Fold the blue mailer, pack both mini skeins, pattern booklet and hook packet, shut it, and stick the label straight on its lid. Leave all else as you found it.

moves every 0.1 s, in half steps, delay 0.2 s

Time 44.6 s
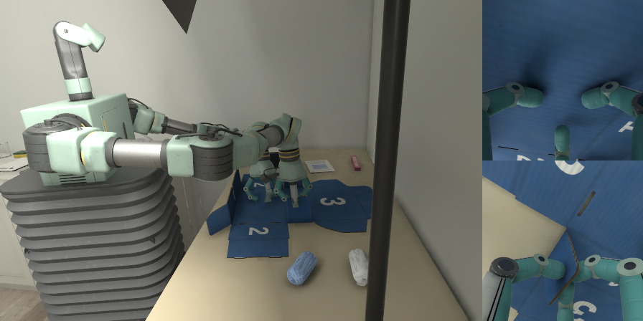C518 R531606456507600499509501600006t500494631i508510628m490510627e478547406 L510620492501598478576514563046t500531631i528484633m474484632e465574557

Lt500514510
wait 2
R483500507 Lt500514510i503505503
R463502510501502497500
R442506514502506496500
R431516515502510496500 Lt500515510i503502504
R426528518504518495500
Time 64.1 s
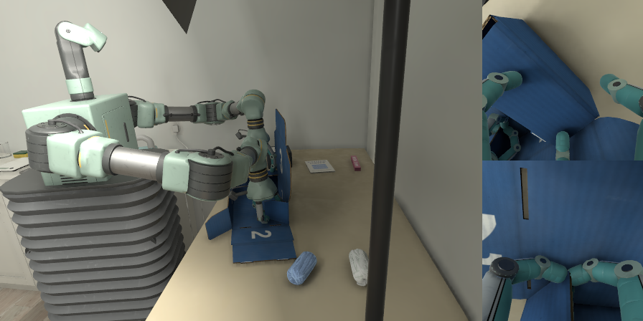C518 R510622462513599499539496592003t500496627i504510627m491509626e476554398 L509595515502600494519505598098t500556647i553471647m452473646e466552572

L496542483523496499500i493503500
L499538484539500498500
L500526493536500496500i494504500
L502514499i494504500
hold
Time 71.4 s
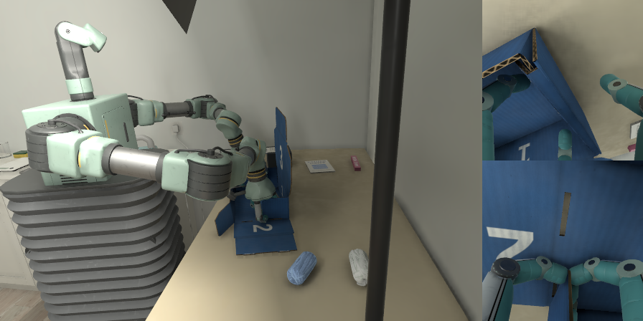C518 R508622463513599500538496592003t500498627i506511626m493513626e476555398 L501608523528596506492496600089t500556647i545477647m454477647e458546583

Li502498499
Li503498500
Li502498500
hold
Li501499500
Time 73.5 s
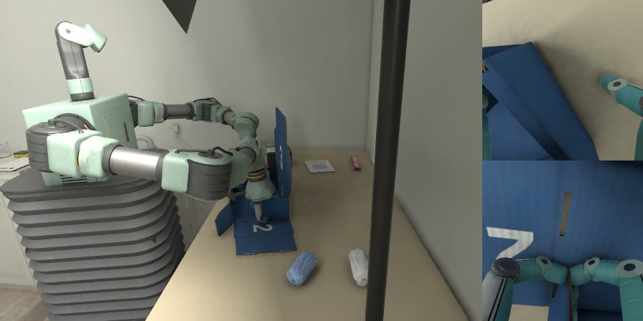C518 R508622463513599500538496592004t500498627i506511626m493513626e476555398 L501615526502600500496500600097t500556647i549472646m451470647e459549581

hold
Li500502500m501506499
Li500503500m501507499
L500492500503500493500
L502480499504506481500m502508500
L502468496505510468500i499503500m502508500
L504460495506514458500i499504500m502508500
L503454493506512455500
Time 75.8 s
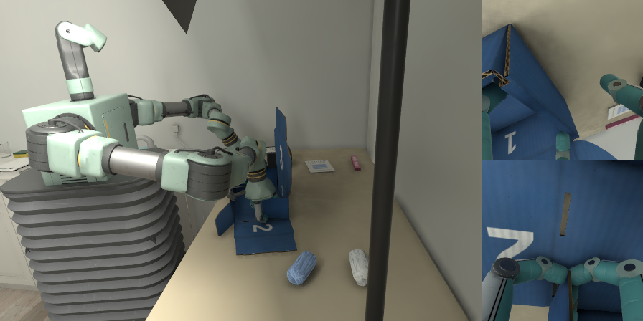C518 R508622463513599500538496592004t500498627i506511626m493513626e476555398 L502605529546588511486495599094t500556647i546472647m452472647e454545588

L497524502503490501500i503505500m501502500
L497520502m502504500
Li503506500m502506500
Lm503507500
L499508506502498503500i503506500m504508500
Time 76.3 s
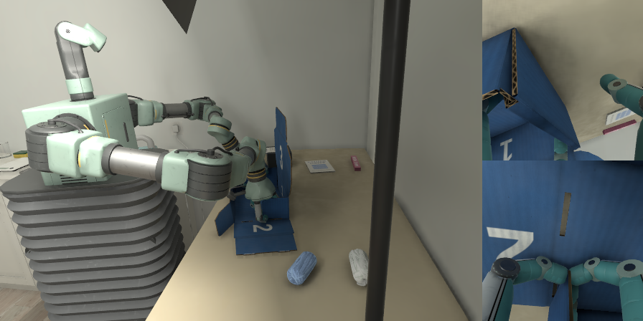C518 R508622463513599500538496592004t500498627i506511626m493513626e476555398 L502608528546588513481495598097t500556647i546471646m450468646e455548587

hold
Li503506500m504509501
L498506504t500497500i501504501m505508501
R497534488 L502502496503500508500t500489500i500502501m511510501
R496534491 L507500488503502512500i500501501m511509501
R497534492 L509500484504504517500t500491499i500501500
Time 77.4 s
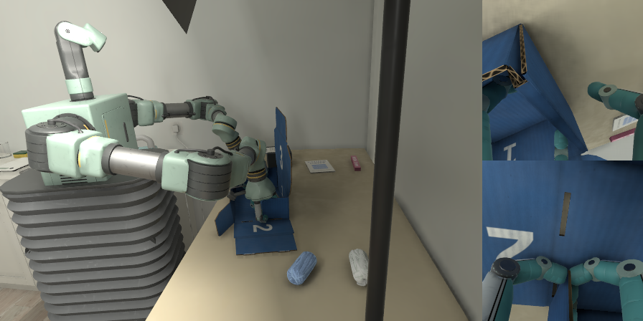C518 R508622463513599499538496592003t500498627i506511626m493513626e476555398 L503609526538591514483491598077t500538641i547473647m460474646e458547583

L504510492505504518500m506506494
L506510494503504519500m505505495
L506512494503502519500m503504497
L506514494503504519500
L506516494505504518500t500499504i492504500m505505499
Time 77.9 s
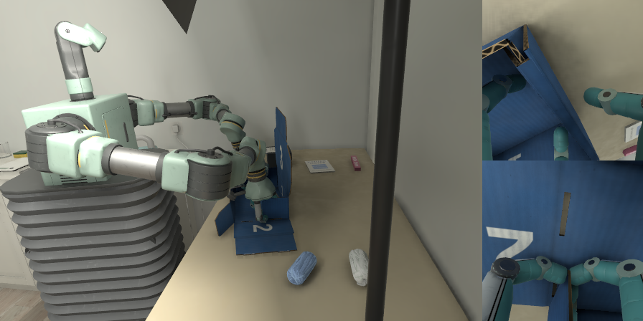C518 R508622463513599500538496592003t500498627i506511626m493513626e476555398 L503610525527595517488486598067t500534636i548473647m471481635e462546579

L504516495506504520500t500493502i481511498m511508496
L505516497506504520500t500486497i470517494m517511491
L503514498503504519500t500484490i472516491m517512488
L503512498503504519500t500489489i480511493m512508492
L503510501505504518500i489509495m508507496
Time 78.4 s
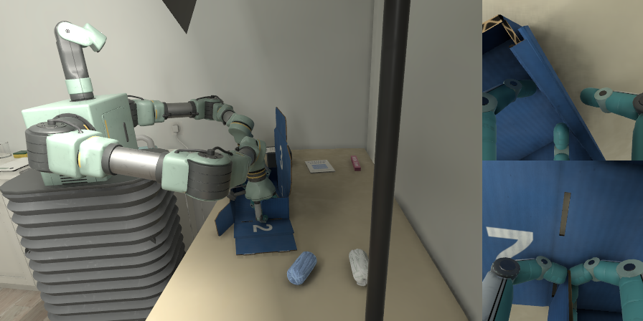C518 R508622463513599500538496592003t500498627i506511626m493513626e476555398 L504613524514597519493482598042t500528637i532482645m480487630e465546574

L503508501505504518500t500495493i494507498m505505500
L503508501506504516500t500485494i494508487m511509500
L503506501503502512500t500484496i498506485m509508503
L503504501t500486498i502504489m505507505
Lt500489498i508499498m500506504
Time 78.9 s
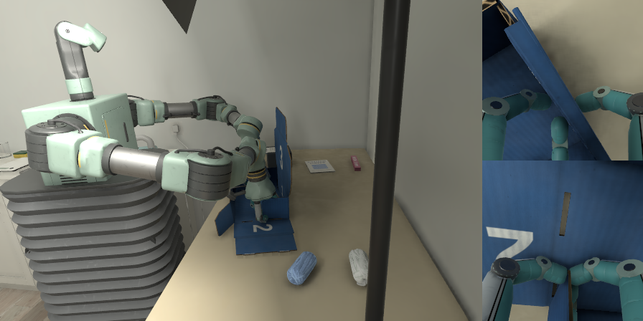C518 R508622463513599500538496592003t500498627i506511626m493513626e476555398 L504615523502598521498479598019t500523631i515486639m494492623e468545570

Lt500491498i508497503m497506504
Lt500492497i507496503
Lt500493497i505497502m495506502
L502500499500500500500t500493497m495506503
hold
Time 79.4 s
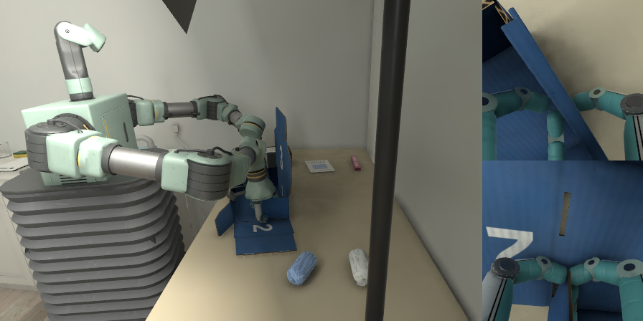C518 R508622463513599500538496592003t500498627i506511626m493513626e476555398 L504615523499598522498478598020t500520634i521488631m499491628e468545569

hold
hold
L502500499500500500500
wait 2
L502500499
hold
L502500499500500500500
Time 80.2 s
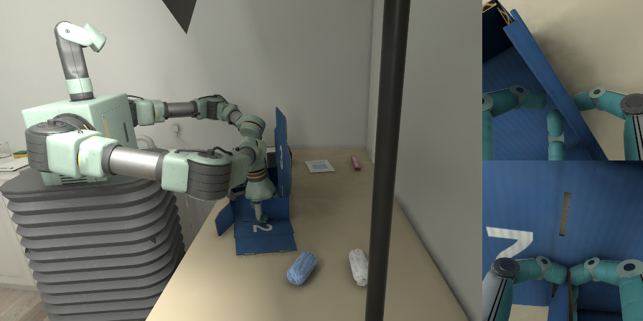C518 R508622463513599500538496592003t500498627i506510626m493513626e476555398 L504614523499598522498478598022t500520635i524486631m499491630e468545569

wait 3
Lt500494497m497502502
Lt500500499i502499502m489497504
Lt500509500i505497503m480492505
Lt500513500i505497503m476490504
Lt500513500i504498502m478491502
L500498500t500507500m483495501
Lt500502500m492501501
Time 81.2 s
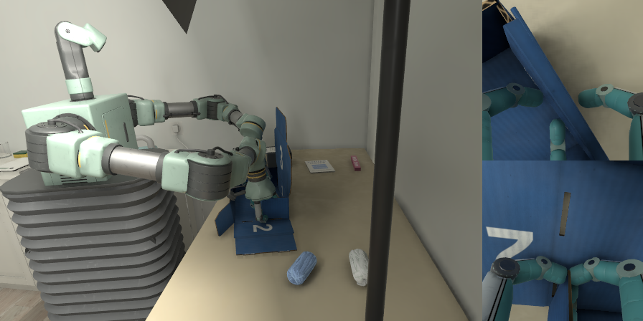C518 R508622463513599500538496592003t500498627i506510626m493513626e476555398 L504614523499598522498478598043t500530635i528483634m480482634e468545569

Lm498503500
L500502500i502500500m502503500
L502510499502502499500
L502516499i502501500m502502500
L502516499i500501500m502502500
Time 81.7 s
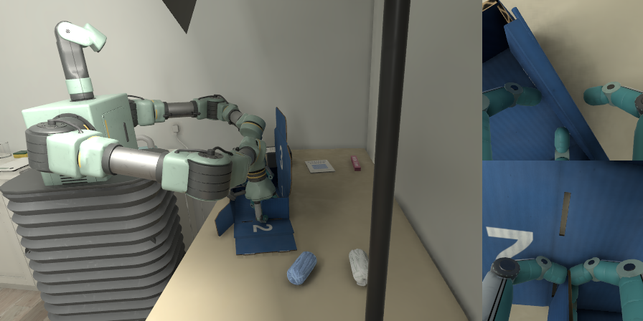C518 R508622463513599500538496592003t500498627i506510626m493513626e476554398 L504614523499598522498478598053t500534635i529483635m469481635e468544569

L502512499i499500500m501502500
L500508500i499500500
L500508500m500502500
L500508500
hold
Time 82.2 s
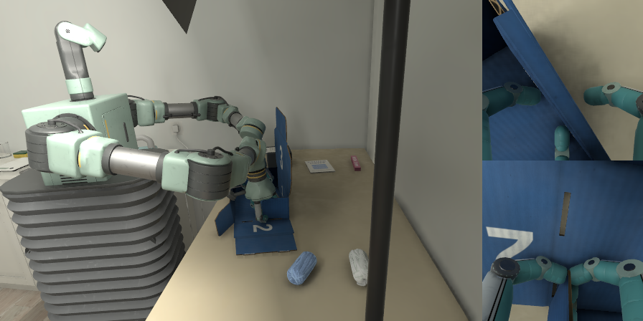C518 R508622463513599500538496592003t500498627i506510626m493513626e476555398 L504617523500597522499478597052t500534635i530483635m471483635e468546568

L502506499
hold
hold
L500502500
Lm499501500
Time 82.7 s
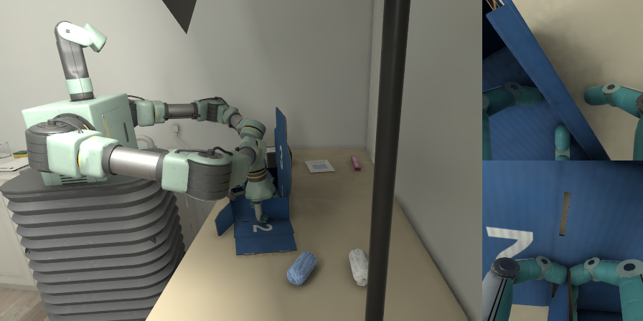C518 R508622463513599500538496592003t500498627i506510626m493513626e476555398 L504618523500597522499478597051t500534635i530483635m471483635e468547568

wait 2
Lt500498499i498501498m502501498
Lt500495498i495503498m504502498
Lt500495498
Li496502499m504502499
Li495503499m503502499
Lm505503500
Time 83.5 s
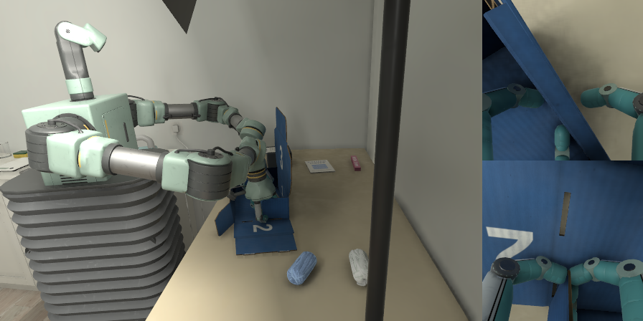C518 R508622463513599500538496592003t500498627i506510626m493513626e476554398 L504618523499597522499478597044t500530633i526485633m473484633e468547568

Lt500504501i496503500m505504500
Li496503500
Li496504500m505504499
Li495504499m505504499
Li495504499m505504499
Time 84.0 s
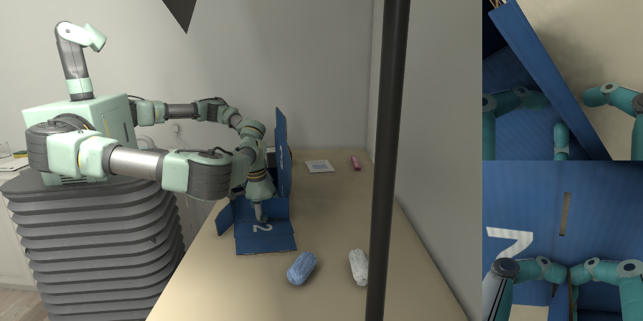C518 R509622463513599500538496592003t500498627i506511626m493513626e476554398 L504618523500598522499478598040t500532634i522486633m478486634e468547568

Li495504499m505504499
Li495504499m505505499
Li495505499m505505499
Li495505499m505505499
Li495505499m505505499
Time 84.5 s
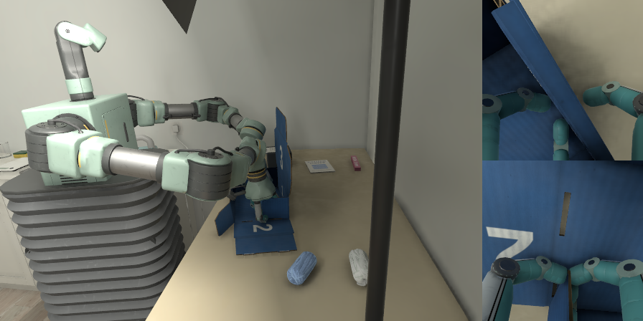C518 R509622463513599500538496592003t500498627i506511626m493513626e476554398 L504618523500598522499478598035t500533634i518488634m482487634e469547568

Li495505499m505505499
Li495505499m505506499
Li495505498m506506498
Li494506498m506506498
Lm506506498
Li495506498m506506498
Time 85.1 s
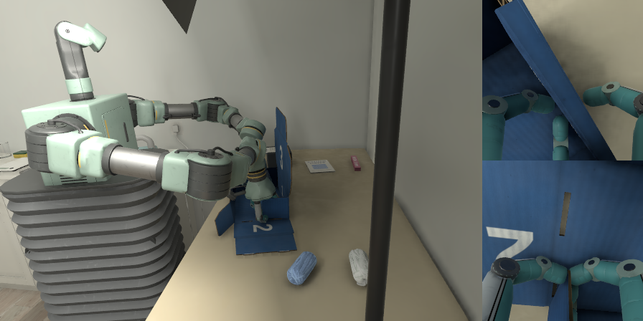C518 R509622463513599500538495592003t500498627i506511626m493513626e476554398 L504618522500598522499478598029t500533634i514490635m486489635e469547568

Li495506498m506506498
Li494506498m506507498
Lm506507498
Li494506498m506507498
Lt500499500i498505497m503505497
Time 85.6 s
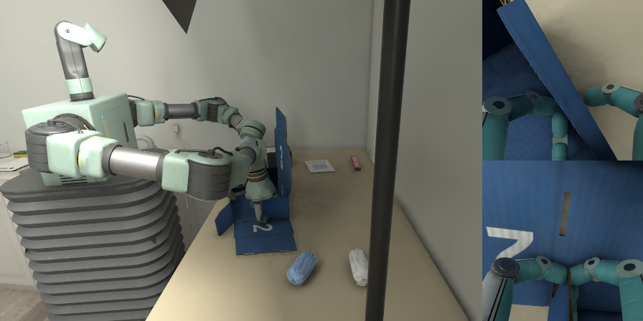C518 R509622463513599500538495592003t500498627i506511626m493513626e476554398 L504618522500598522499478598023t500533634i510491635m491491635e469547568

Lt500494498i493508493m508508492
Lt500489495i487511487m514512486
Lt500485492i481514481m519515480
Lt500489494i483513483m517513482
Lt500492496i484510485m516510484
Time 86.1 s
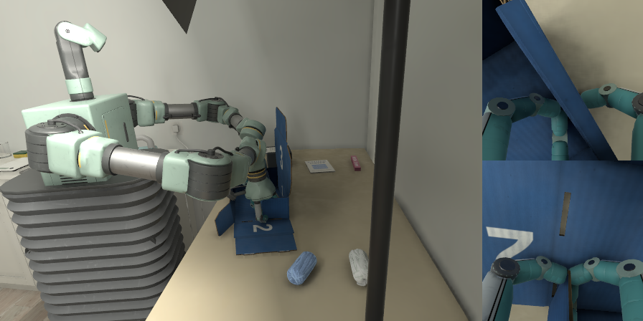C518 R509622463513599500538495592003t500498627i506511626m493513626e476554398 L504618522500598522499478598014t500528632i506494633m495493633e469547568

Lt500490496i480509485m520510484
Lm521510484
Lt500489495i479510484
Lt500488494i478510483m522511482
Lt500487493i477511481m522511481
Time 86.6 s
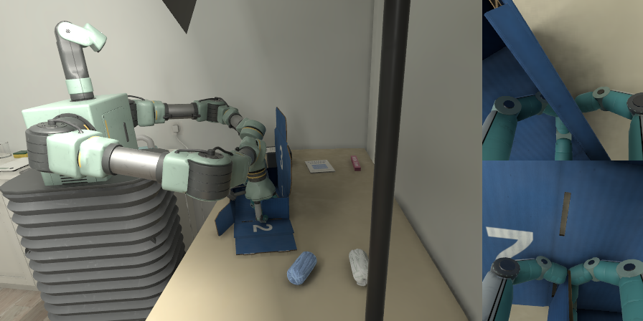C518 R509622463513599500538495592003t500498627i506511626m493513626e476554398 L504618523500598522499478598006t500523631i506499632m496499633e468547568

Lt500486493
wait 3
L501502504498500501500
L501502504496500501500
L500500507490500499500m522511479
L500500507486500500500
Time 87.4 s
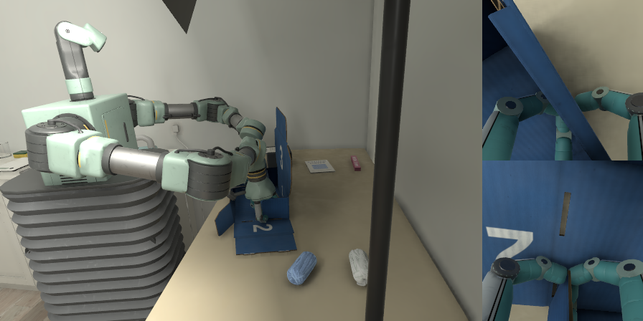C518 R509622463513599500538496592003t500498627i506511626m493513626e476555398 L504618523500598521499479598005t500523632i505499634m496499634e468547568

L499500510483500499500
L501500512483500499500
L499502513481500501500
L500502514481500501500t500487492
L500502514478500500500
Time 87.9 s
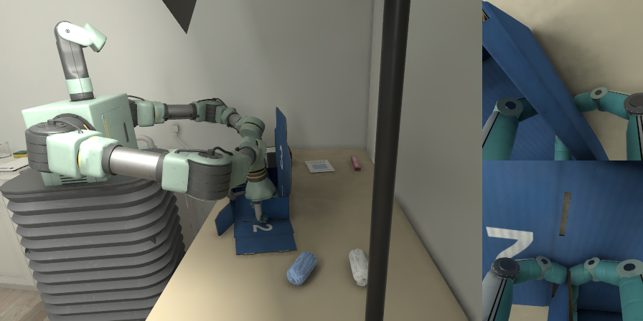C518 R509622463513599500538495592003t500498627i506511626m493513626e476555398 L504618523500599512499488599004t500521632i505499634m496498635e465549573

L501502516478498500500i477512479
hold
L500502514
Li477513478
L501504512500500500500
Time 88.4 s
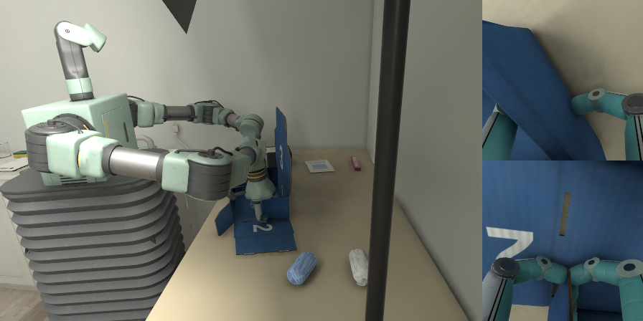C518 R509622463513599500538495592003t500498627i506511626m493513626e476554398 L504617524500600497499503600003t500518631i505497635m496497635e461552579

hold
hold
hold
L499502510503498501500t500494497i485509488m515509488
L501502509t500499499i497502498m503502498
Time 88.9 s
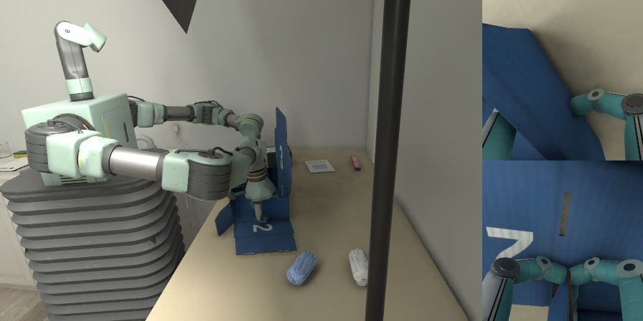C518 R509622463513599500538495592003t500498627i506511626m493513626e476554398 L504617524500600496500504600003t500518631i505497635m496497635e460552580

L500500507504498499500t500501500i501500500m499500500
L501500504t500503500i502499500m498499500
L500500500504500499500t500505500i503500499m498500499
L501500497t500507500i507498498m494498498
L501498494503500501500t500512502i518492497m481492497
L501496494503500501500t500507502i518492496m481492495
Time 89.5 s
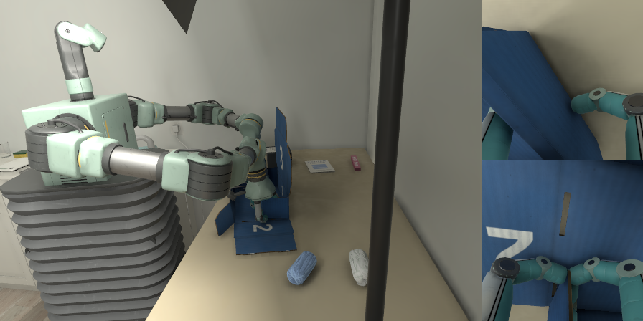C518 R509622463513599500538496592003t500498627i506510626m493513626e476554398 L504617524500600498499502600010t500520631i507494636m493494636e460552580

L501496494503500501500t500502501i513494497
Lt500496500i503499499m497499499
Lt500495500i498501501m502501501
Lt500496500i496502501m504502501
hold
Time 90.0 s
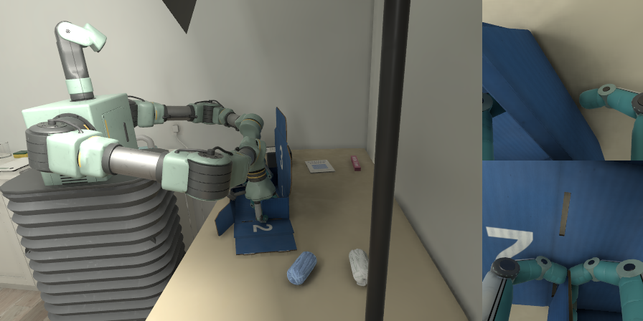C518 R509622463513599500538496592003t500498627i506510626m493513626e476555398 L504617524500600500499500600040t500528632i524486631m475486631e461551578

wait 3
L501498497
hold
hold
L500496500t500509501i508495502m492495502
L500494500t500512506i516491512m485491512
L499494503t500525514i518489513m482490513
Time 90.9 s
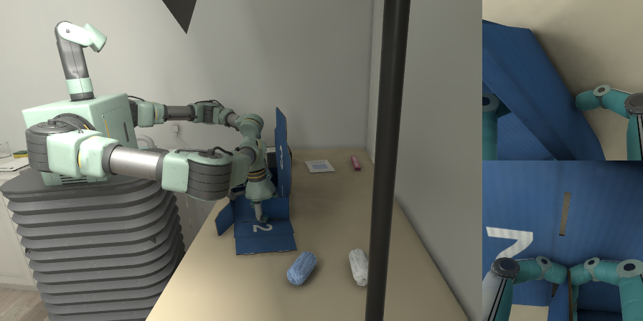C518 R509622463513599500538496592003t500498627i506510626m493513626e476555398 L504617524500600500499500600032t500524633i521488632m479488632e461551578

L501494502502500499500t500525512i520488510m480488510
L501494504501500497500i514492504m486492504
L502492503t500509502m491495502
L501490504499500496500
L502488503501500494500t500500499
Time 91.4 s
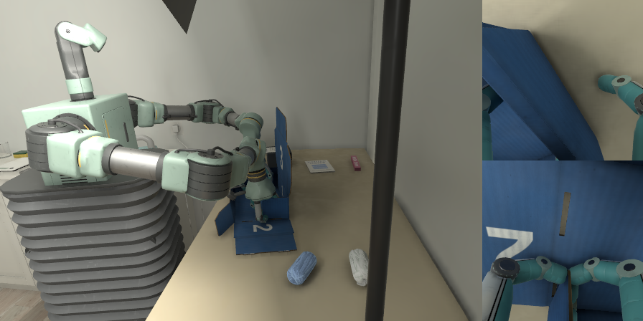C518 R509622463513599500538496592003t500498627i506510626m493513626e476555398 L504616524500600500499500600090t500554647i546474646m454474646e461550579

L501486504
L501484504501502494500
L501484504501502494500
L499484503500502493500
L499486503502500492500
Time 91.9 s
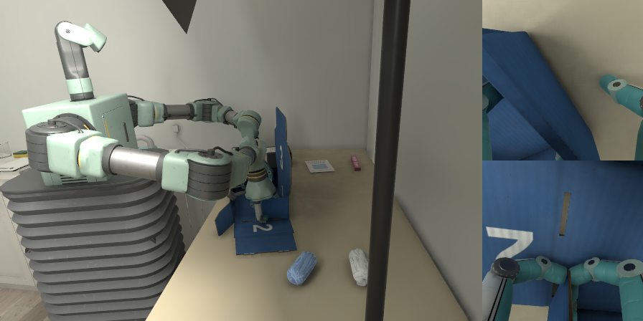C518 R509622463513599500538496592003t500498627i506510626m493513626e476555398 L504614525504600500499500600094t500555646i548473646m452472647e460549580

L499486503502500492500
L499486503502500492500
L501486504501502490500
L499488503502502489500
L501490504502502489500
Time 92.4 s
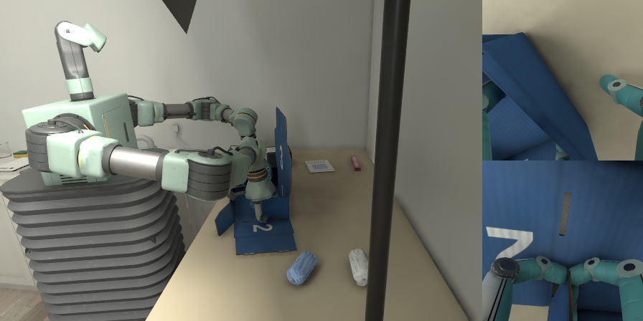C518 R509622463513599500538496592003t500498627i506510626m493513626e476555398 L504611526509600501500499600094t500555646i548473646m452472647e459548582

L499492503502502489500
L498494504501502487500
L498494504503502486500
L498494504503502486500
L499494503502502484500
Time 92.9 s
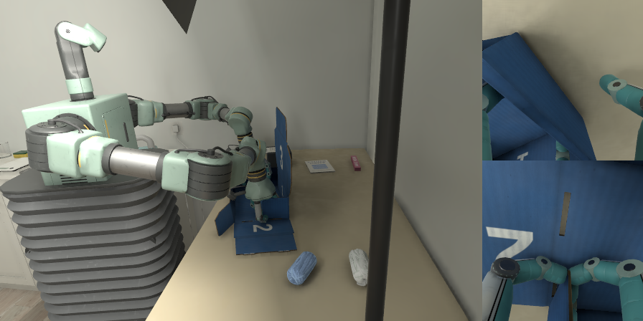C518 R509622463513599500538496592003t500498627i506510626m493513626e476555398 L504609527518598502501498600094t500555646i548473646m452472647e457547585

L501492502503502483500
L499480503503502476500
L501466504505500468500
L500456507505494463500
L497456507504488466500
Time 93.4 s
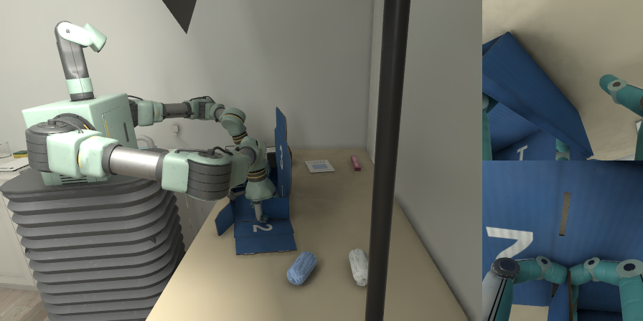C518 R509622463513599500538496592003t500498627i506510626m493513626e476555398 L504607528530595503502496600094t500555646i548473646m452472647e455547587

L497468509503478476500
L494484509503472486500
L496502508
L498512504
L499518503500498500500
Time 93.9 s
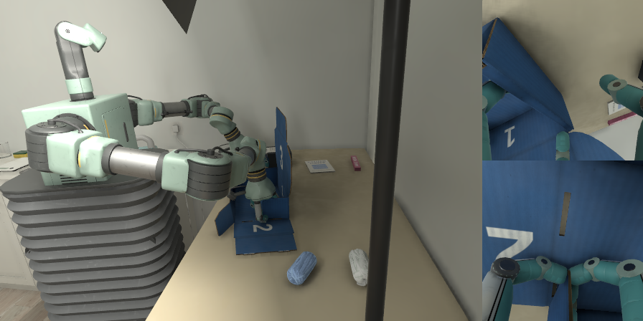C518 R509622463513599500538496592003t500498627i506510626m493513626e476555398 L504601530546588510490494599096t500555646i549471646m452472647e452545590

L501522502501504502500i499502501
L501522502501502502500i499503501
L501522504501500502500
L501526504501496502500m502500500
L499530506501494502500i499504500m504501500
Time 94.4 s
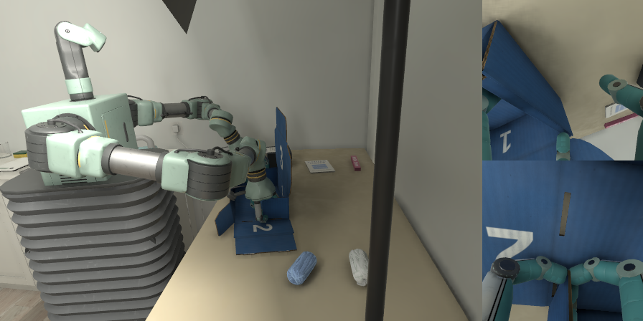C518 R509622463513599500538496592003t500498627i506511626m493513626e476555398 L504603531546588511488494599097t500555646i548471647m449472646e452547589

L498534504502490503500m506502501e508510490
L498536504502488506500i500504500m509504502e509510489
L498532504503488508500m512505502e513504487
Lm516507503
Lm518508503
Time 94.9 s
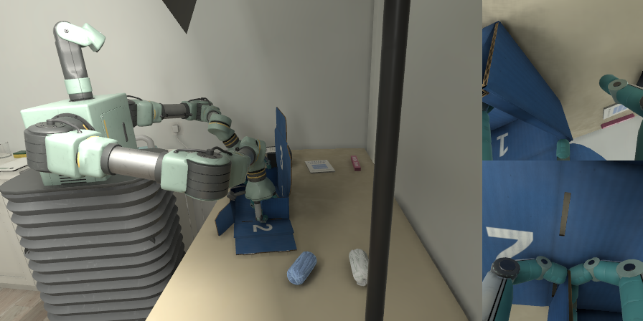C518 R509622463513599500538495592003t500498627i506511626m493513626e476555398 L504606531549586512484496599101t500555646i548473647m442467644e452549589

Li500501500m521510504
Lm522511504
Li500500499m524512504
Li500499500m526513503
Lm528514502
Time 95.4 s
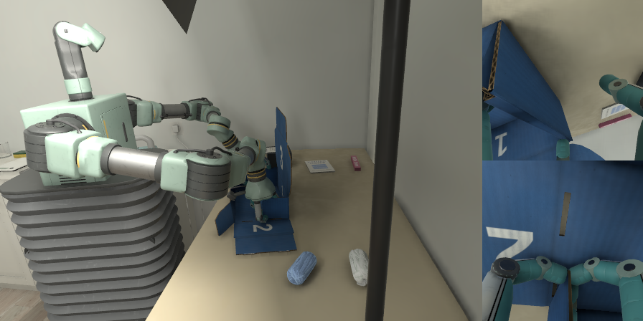C518 R509622463513599500538495592003t500498627i506511626m493513626e476555399 L504606530550586512482497598101t500555646i548474647m442467645e452549589

R503500501500500500500 Li500499500m530514501
Li500499500m531515501
Rm504489496 Lm533516500
Lm534516500
Lm535516499
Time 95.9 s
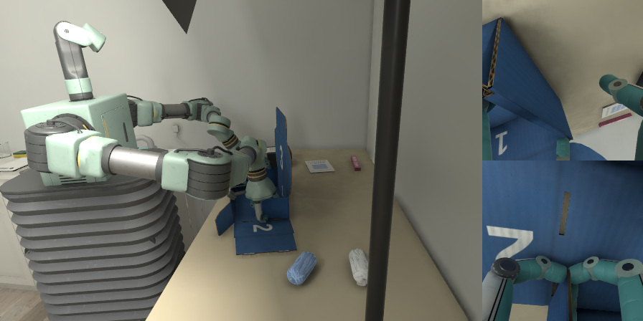C518 R509622463512599500538496592003t500497628i506509627m494512627e476554399 L504606530551586512482497598100t500555646i548473647m444469646e452549589

R500498500500500500500t500510494 Lm536516499
Lm537517498
Lm538517497
Lm539518497
Rt500509494i493493493m504491495 Lt500502500i499500500m531514500
Rt500504497i497496497m502496498 L495518511504494517500t500493500i492504500m510504501
Rt500499500i500499500m500499500 L494502506505490518500t500490500i489506499m504501501
